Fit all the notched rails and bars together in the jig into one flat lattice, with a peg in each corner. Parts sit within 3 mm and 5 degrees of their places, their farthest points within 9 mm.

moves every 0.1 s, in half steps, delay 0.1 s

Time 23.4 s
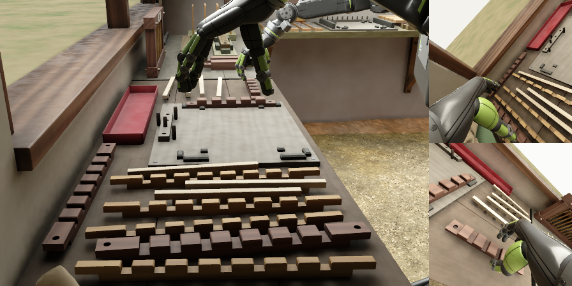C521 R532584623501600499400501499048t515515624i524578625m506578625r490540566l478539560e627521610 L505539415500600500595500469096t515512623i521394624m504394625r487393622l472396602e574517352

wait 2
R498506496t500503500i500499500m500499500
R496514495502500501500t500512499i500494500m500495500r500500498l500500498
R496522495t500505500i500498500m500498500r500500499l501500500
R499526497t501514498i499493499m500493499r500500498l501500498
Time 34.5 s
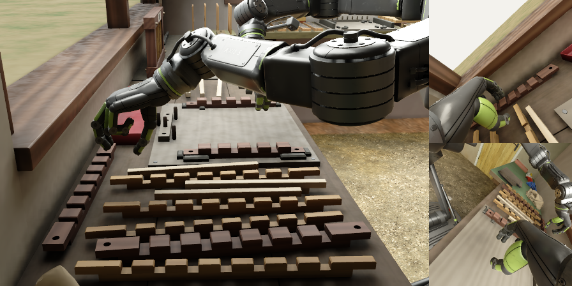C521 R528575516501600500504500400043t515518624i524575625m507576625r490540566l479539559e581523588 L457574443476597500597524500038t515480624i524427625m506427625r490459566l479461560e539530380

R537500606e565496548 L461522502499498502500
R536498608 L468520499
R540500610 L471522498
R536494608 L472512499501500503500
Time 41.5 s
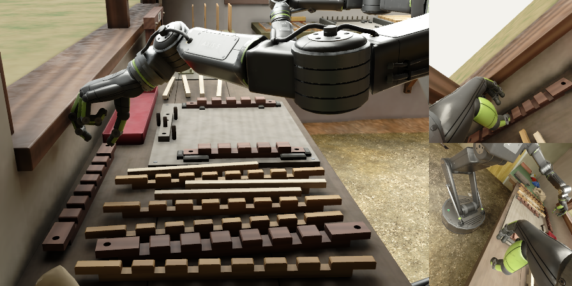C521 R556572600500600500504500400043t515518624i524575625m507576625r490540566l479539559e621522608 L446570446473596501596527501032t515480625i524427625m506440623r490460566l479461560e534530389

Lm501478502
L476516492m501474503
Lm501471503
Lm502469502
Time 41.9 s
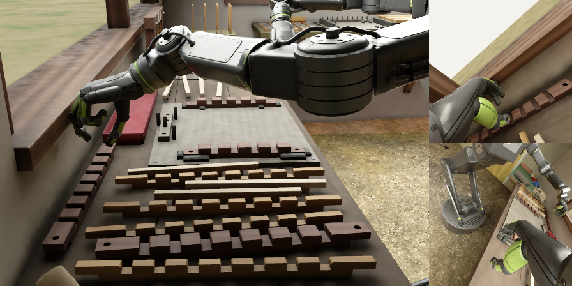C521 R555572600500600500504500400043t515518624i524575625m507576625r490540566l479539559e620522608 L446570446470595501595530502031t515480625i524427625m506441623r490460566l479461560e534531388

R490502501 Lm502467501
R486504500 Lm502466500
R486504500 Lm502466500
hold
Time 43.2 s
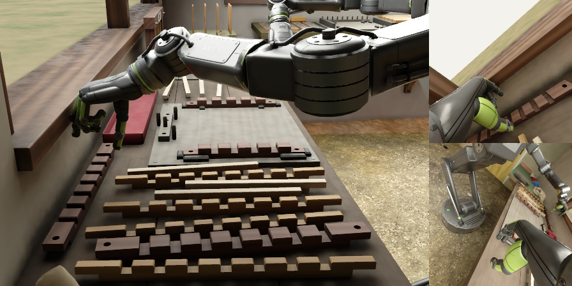C521 R554573601501600500504500400043t515518624i524575625m507576625r490540566l479539559e619523608 L445571447470595501595530501048t515502626i519419629m506457592r490460566l479461560e533531389

Lt500507498i498474494m501499488
Li497473492m500499493
Li497471491m500499496
Lt500494501i497481494
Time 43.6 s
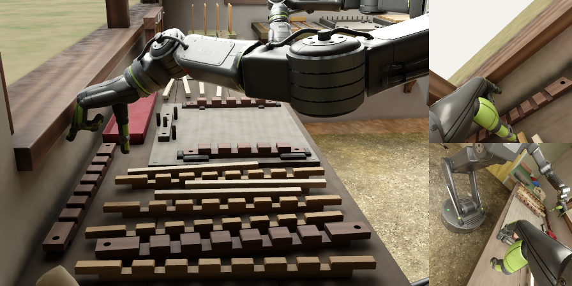C521 R554573601501600500504500400043t515518624i524575625m507576625r490540566l479539559e620522608 L445573447473596501596527499064t515512623i517411628m506457574r490460566l479461560e533531389

L490496489t500483502i498497497m500500501
L497494489501496498500t500484501i499499497
L508498484501498503500t500488500i499500498
L520500475501498510500t500490500i498505499
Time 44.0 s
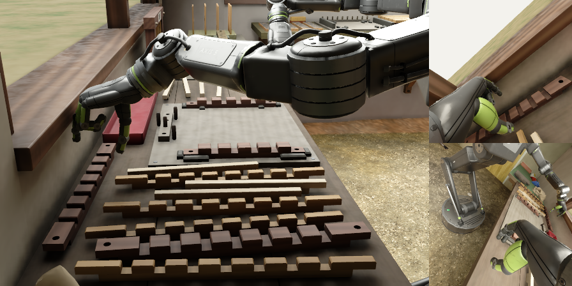C521 R553573601501600500504500400043t515518624i524575625m507576625r490540566l479539559e620522608 L446573447472596501596528499044t515497625i517418626m506456575r490460566l479461560e534531388

L523502467502498515500t499489500i498509499
L521506463503498521500t500489500
L507512462503498521500t500490500
L496520465502498520500t501496499i501507499m500500499r500500499
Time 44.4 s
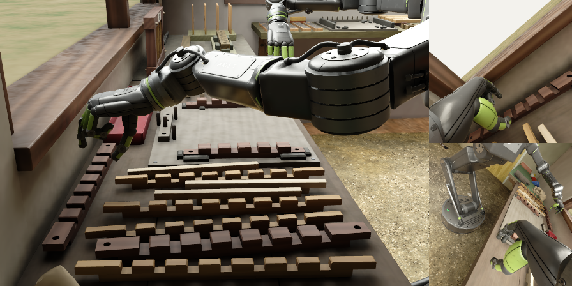C521 R553573600501600500504500400043t515518624i524575625m507576625r490540566l479539559e620522608 L449574439460591501592540501029t515484625i515426625m506456575r490460566l479461560e539533380

L486526473500500514500t500501500i500501500r500501500
L484530480501500510500t500495499i501506499
L485528490t501480496i502517496m500500498r500500498l500500498e499510506
L486526496t500497500i500501500m500500501r500499500l501500500e492508514
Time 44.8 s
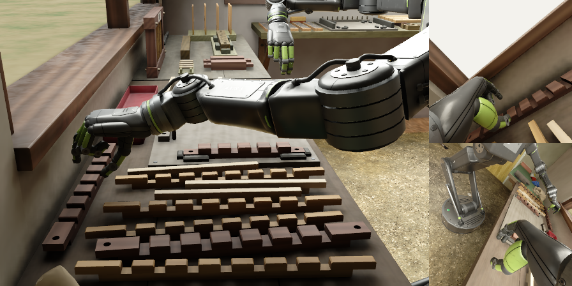C521 R553573600501600500504500400043t515518624i524575625m507576625r490540566l479539559e620522608 L445580434451587501587549502021t515480624i516431625m506457574r490460566l479461559e542537378

L487518499i499493502m500500501
L491518499r500500501l500500501
L496510500
hold
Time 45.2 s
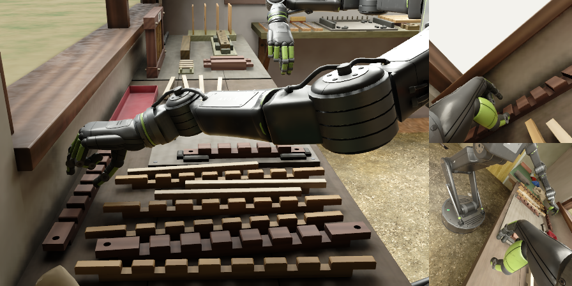C521 R553573600501600500504500400043t515518624i524575625m507576625r490540566l479539559e620522608 L443584434451587501587549502021t515478624i515428626m506457574r490460566l479461559e541538380

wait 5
L502496497
hold
hold
L501498498
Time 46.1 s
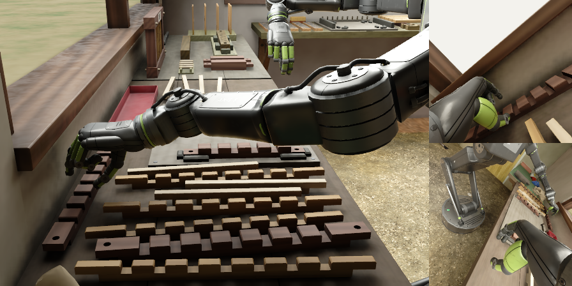C521 R553573600501600500504500400043t515518624i524575625m507576625r490540566l479539559e620522608 L443584434451587501587549502022t515479624i515427626m506457574r490460566l478461559e541539380

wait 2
L501502498499500497500
L501506498499500494500
L500508500501500491500
L500510500500498488500
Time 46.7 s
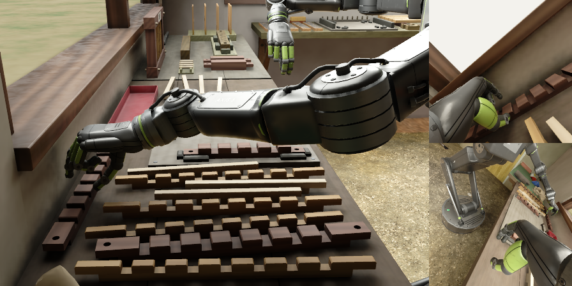C521 R553573600501600500504500400043t515518624i524575625m507576625r490540566l479539559e620522608 L443586434454589501589546502022t515479624i515427626m506457574r490460566l478461559e541539380

L501510498500498488500
L501508498500500488500
L500508500500500488500
L500506500499500490500
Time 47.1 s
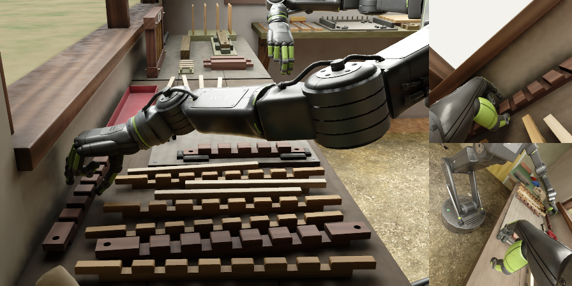C521 R553573600501600500504500400043t515518624i524575625m507576625r490540566l479539559e620522608 L443588434462592501592538502022t515479624i515427626m506457574r490460566l478461559e539538382

L500506500501500491500
L499508497501500491500
L499508497501500491500
L501506498500500493500
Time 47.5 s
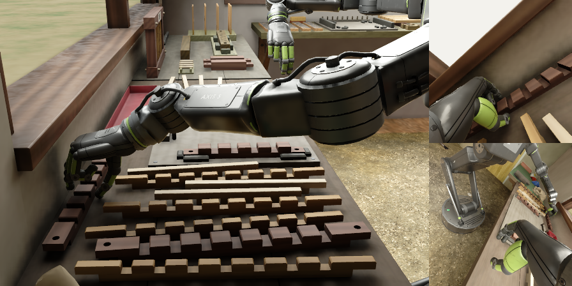C521 R553573600501600500504500400043t515518624i524575625m507576625r490540566l479539559e620522608 L442591434468595501595532502022t515479624i515427626m506457574r490460566l478461559e538537384

L501502498499500494500
Lt500501500
hold
hold
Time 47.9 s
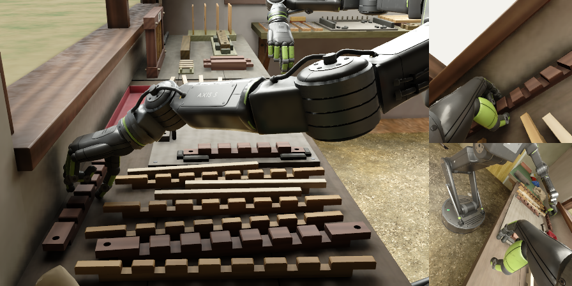C521 R553573600501600500504500400043t515518624i524575625m507576625r490540566l479539559e620522608 L442591434472596501596528502021t515478624i515427626m506457574r490460566l478461559e537536385

Lt500496500i500507499
hold
Li500506500
Lt500501500i500501500
Lt500497499i501504499m500500499
Lt500492498i501509497m500500497r500500497l501500498
Lt501488498i502513497
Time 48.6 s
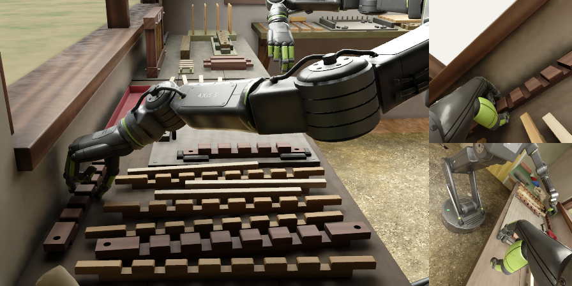C521 R553573600501600500504500400043t515518624i524575625m507576625r490540566l479539559e620522608 L442591434472596501596528502017t515476624i515432626m506457574r490460566l478461559e537537385

Lm500500497r500500497l501500497
L503498495m500500497r500500497
L504498486i501512497m500500497r500500497l501500498
L504500474m500500497r500500497l500500498
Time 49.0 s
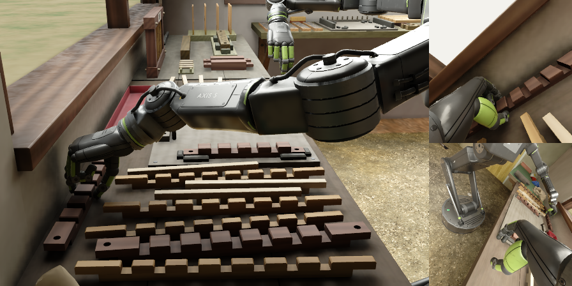C521 R553573600501600500504500400043t515518624i524575625m507576625r490540566l479539559e620522608 L442591434472596501596528502014t516474624i516433625m506456570r490460562l479461556e537537384

L507500462m500500497r500500497l500500498
L508500458
L506500464m500500497r500499497l500499498
L504500474
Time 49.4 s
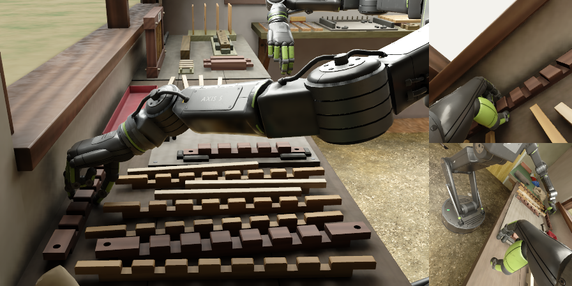C521 R553573600501600500504500400043t515518624i524575625m507576625r490540566l479539559e620522608 L444591427471596501596529502015t516474624i515433625m506456566r490460559l479461554e540536380

L503500488
Lm500499498r499499499l500499498
hold
hold
Lt500494498i501507498
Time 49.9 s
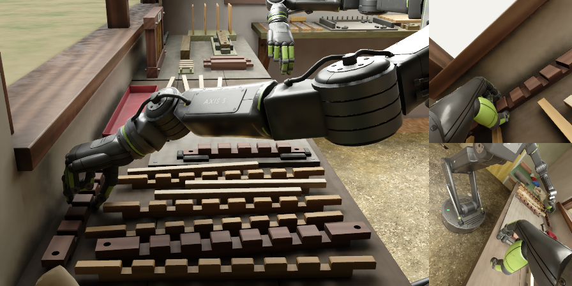C521 R553573600501600500504500400043t515518624i524575625m507576625r490540566l479539559e620522608 L444591424472596501596528502015t516474624i515433625m506455563r490459557l478459551e541535378

Lt500499500i500501500m500500501l500500501
Lt500502500i500498500
Lt500504500i500497500
Li500497500r501500500
hold
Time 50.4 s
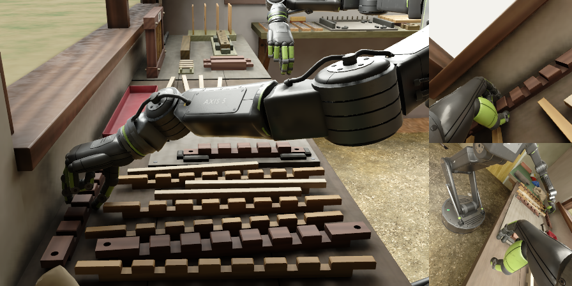C521 R553573600501600500504500400043t515518624i524575625m507576625r490540566l479539559e620522608 L444591424472596501596528502017t516475624i515430626m506455564r490459557l478459552e541535378

Lt499504501
Lt499505501
Lt499506501
L503500499501500503500
L503496499501500506500t499506501
L506490499501500510500t500506501e504498493
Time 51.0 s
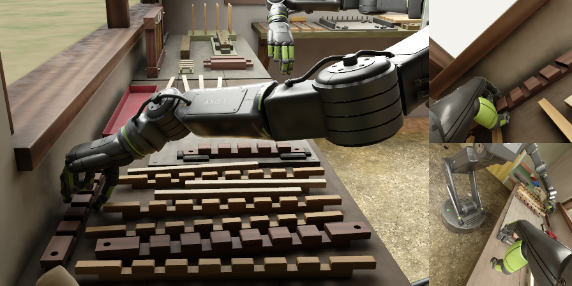C521 R553573600501600500504500400043t515518624i524575625m507576625r490540566l479539559e620522608 L444591424470595501595530502020t516476624i515428626m506455564r491459557l478459552e541536378

L506482499501500517500t500506501e510500487
L506476499501500522500e514506485
L506476499500500523500t500498500m500501505r500502503l501502503e512508489
L504478500501500522500m500500506r499501506l500501503
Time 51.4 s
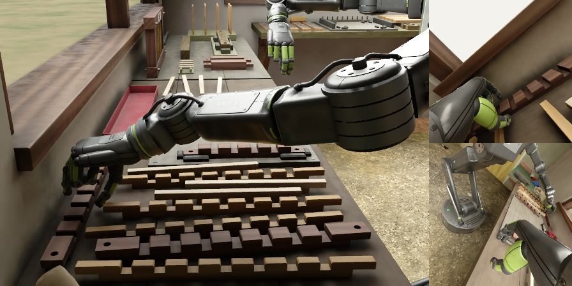C521 R553573600501600500504500400043t515518624i524575625m507576625r490540566l479539559e620522608 L444587424458591501591542503026t516483625i515428626m506455564r491459557l478459552e544536376

L504472500500500519500m500500506l501502504
R501498498 L503458499t499498500i500499500m500500506r500501503l501501504
L501452498m500500502r500500502l501501504
L501470498m500500502r500500502l500500503
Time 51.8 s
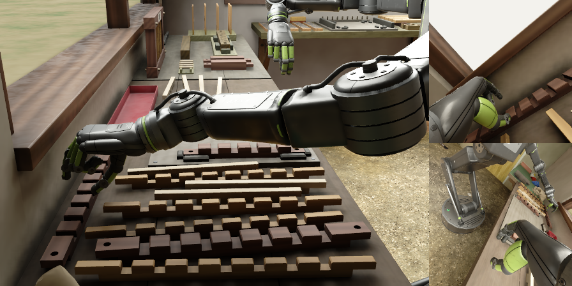C521 R553573600501600500504500400043t515518624i524575625m507576625r490540566l479539559e620522608 L444580424449586501586551503023t516479625i515427626m506456572r490460563l479461557e546536373

Lm500500502r500500502
Lm500500502r500500502
hold
L501494498
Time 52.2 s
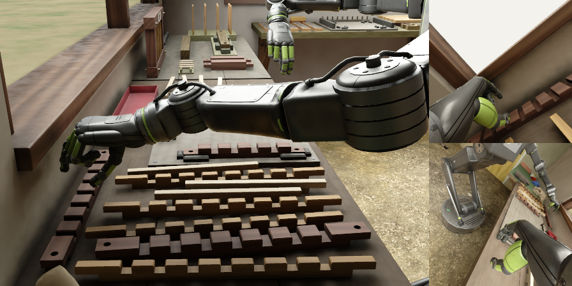C521 R553573600501600500504500400043t515518624i524575625m507576625r490540566l479539559e620522608 L444578424449586501586551502022t515479625i515427626m506456574r490460565l478461559e546535373

L503482499
L503472499
L503470499
L501474498
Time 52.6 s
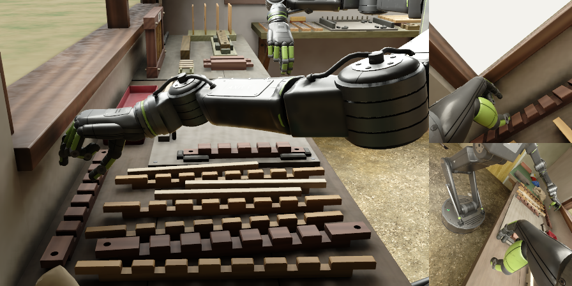C521 R553573600501600500504500400043t515518624i524575625m507576625r490540566l479539559e620522608 L444574424449586501586551502023t515479625i515427626m506456574r490460566l478461559e546534372

L501484498
hold
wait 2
Lt500503500i500497501m500500503
Lt500511501i501488501m499500516
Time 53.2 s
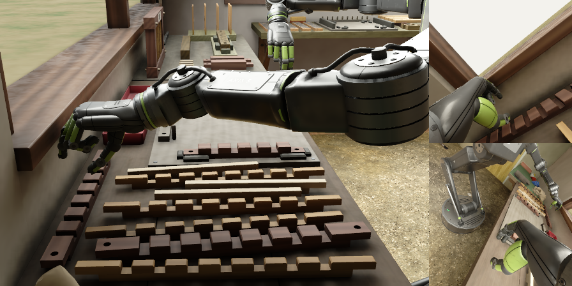C521 R553573600501600500504500400043t515518624i524575625m507576625r490540566l479539559e620522608 L444572424449586501586551502023t515479625i515427626m506456574r490460566l478461559e546533372

Lt500523501i502478501m498483539
Lt500528498i505473498m498453546
Lt500522497i507476497m500440533
Li506483496m500458513
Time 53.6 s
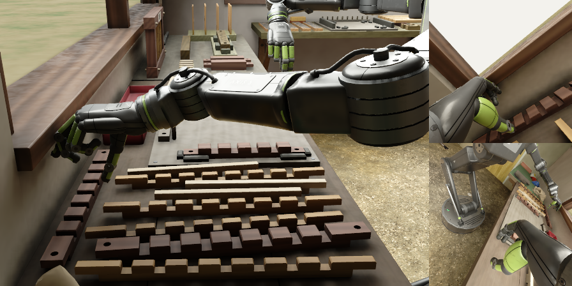C521 R553573600501600500504500400043t515518624i524575625m507576625r490540566l479539559e620522608 L446573423450586500586550503068t515504625i518408627m504434620r490460566l478461559e547533372

L489484503i505487496m502467501
Li505490497m503462497
Li505488496m503457494
Li504489496m503453490e492488505
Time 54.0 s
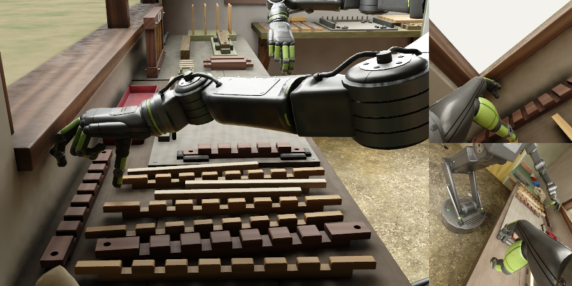C521 R554573600501600500504500400043t515518624i524575625m507576625r490540566l479539559e619522608 L447575423450586500586550503090t515512623i523397625m505417629r490460566l478461559e547534371

Li502493497m504453486e491474504
Lm504452484e488460504
L479472503i500498499m504454484e487456506
Li499498499e485456509
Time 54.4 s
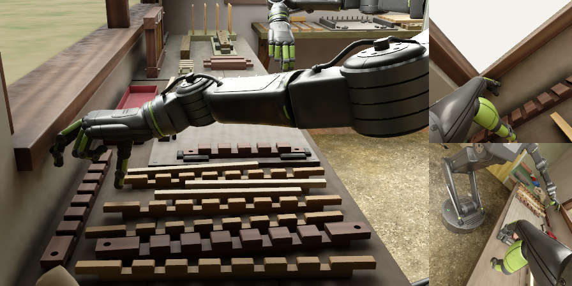C521 R554573600501600500504500400043t515518624i524575625m507576625r490540566l479539559e619522608 L447575423449586501586551504095t515512623i525392624m505411630r490460566l478461559e546530371

Re500494500 L477470502i499499500e489458507
Li499500500m504456484e486458510
Lm505456484e485456512
Re500502500 L477470502i499501501e487456513
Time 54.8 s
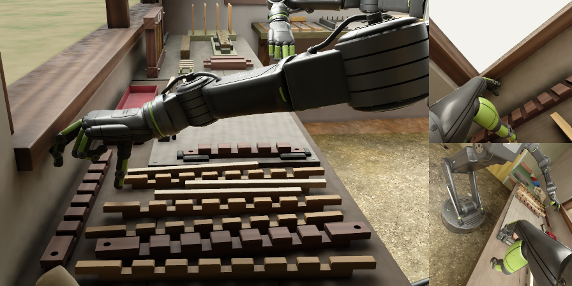C521 R554573600501600500504500400043t515518624i524575625m507576625r490540566l479539559e619522608 L447575423449586501586551504095t515512623i524393624m506411630r490460566l478461559e545524372

Le488456516
Lm504457484e487454518
Lm503457484e486458519
L477468502
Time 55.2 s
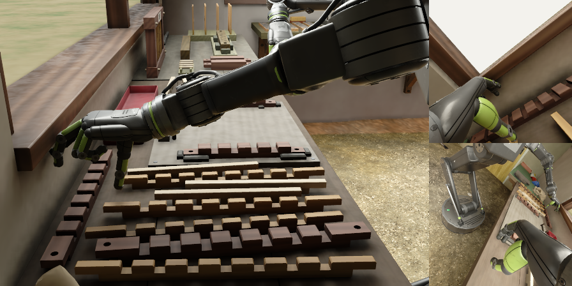C521 R554573600501600500504500400043t515518624i524575625m507576625r490540566l479539559e619522608 L447576423449586501586551504094t515512623i523395625m507411629r490460566l478461559e543517374

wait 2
Lm502456485
L476468504t500488501i500509501m500494496
L475464506498502499500t500484501i500512500m500506496
L473462505499500494500t500486501i500512500m500508497
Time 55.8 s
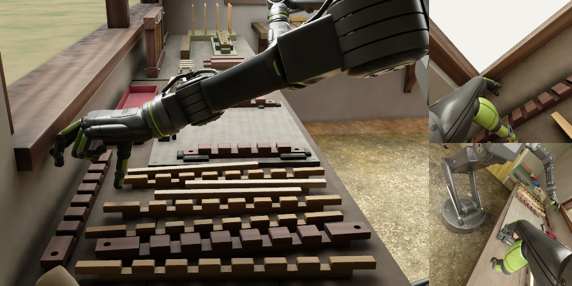C521 R554573600501600500504500400043t515518624i524575625m507576625r490540566l479539559e619522608 L447575423450586501586550503089t515509624i523397625m507414628r490460566l478461559e542515375

L477468507497500489500t500488500i501507499m500502500e492480514
L477476507498502485500t500488500i501509499e490482515
L473482509498502480500t500489500i501504500e483488523
L470494510499500476500t500489500i501504500e480490528
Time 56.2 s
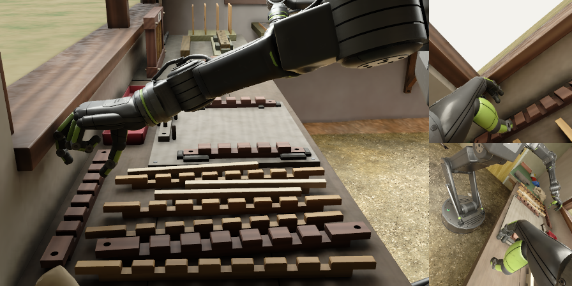C521 R554573600501600500504500400043t515518624i524575625m507576625r490540566l479539559e619522608 L446572423455589500589545504047t515491625i523422626m505436624r490460566l478461559e542512376

L468510510500500474500t500496500i501502500m501489502e476490535
L464524508499502476500t500498500i501500500m501484503e473488540
L464544508499504476500t500497500m501478503e473494540
L485512498501500498500t500495500i501499500 B500500500
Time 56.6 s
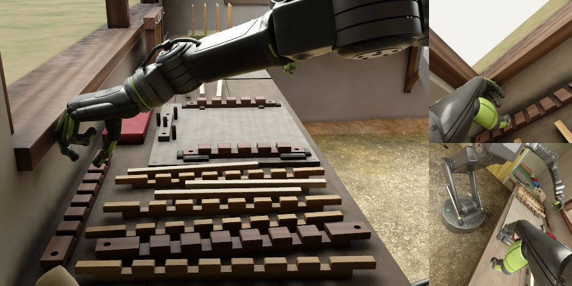C521 R555572600500600500504500400043t515518624i524575625m507576625r490540566l479539559e619522608 L445570424464593500593536506030t515483625i523430625m505446622r490460566l478461559e539512379

L484504495t500495500m502471505
Li500501500m503472503
Lm503469503
Lm504467502
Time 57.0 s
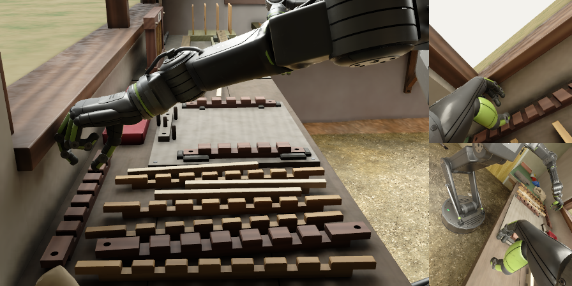C521 R553573600501600500504500400043t515518624i524575625m507576625r490540566l479539559e619522608 L445572425460592500591540508027t515478625i524429625m505442623r490460566l479461559e540513378

L479492499t500502500i500498500m503464501
L484494499497504489500t500504500i500496500m503464500
L491496499
L493508500497504489500i500498500m502470498
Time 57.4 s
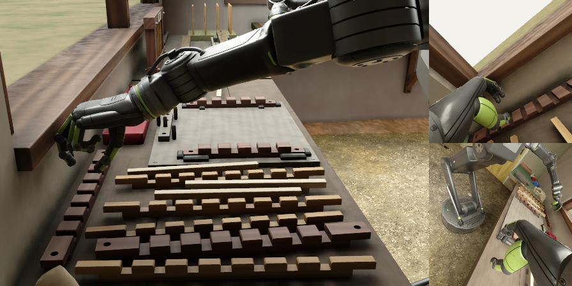C521 R554573600500600500505500400043t515518624i524575625m507576625r490540566l479539559e619522608 L447573424462593500592538507034t515479625i524427625m507432625r490460566l479461559e541513377

L490520501497506489500
L482534503499506487500m501479497
L473546502m501485498
L468554501498504485500m501488499
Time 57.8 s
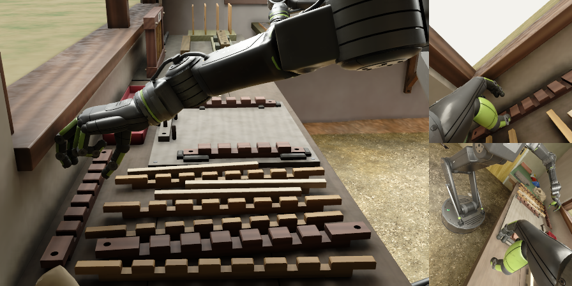C521 R555572600500600500505500400043t515518624i524575625m507576625r490540566l479539559e619522608 L449575424463593500593537506045t515481625i524425625m507417625r490460566l479461559e541514377

L466552498m501491500
L464542494m501496500
Lm500504501
L500500496499502490500m501496502
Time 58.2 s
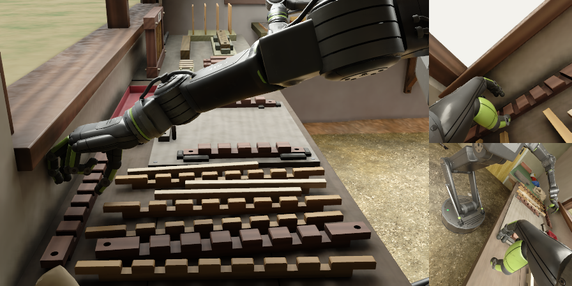C521 R553573600501600500504500400043t515518624i524575625m507576625r490540566l479539559e619522608 L444584425465594500594535504044t515481625i524425625m507419624r490460566l479461559e538517380

Lm500497502
Lm500498501
L498502499m499500501
Lm499500501
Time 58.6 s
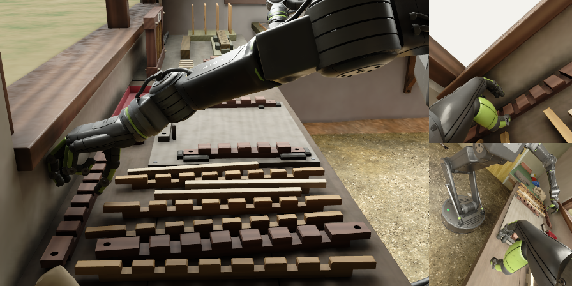C521 R553573600501600500504500400043t515518624i524575625m507576625r490540566l479539559e619522608 L444584425468595500595532503044t515481625i524425625m507419626r490460566l479461559e538516381

Lm499501501
Lt500499500i500501500m500503500
L503508499502500501500t500496499i500502500m500503499
L506518501t500491499i499504500m500505498r500499498l500500498e498506503
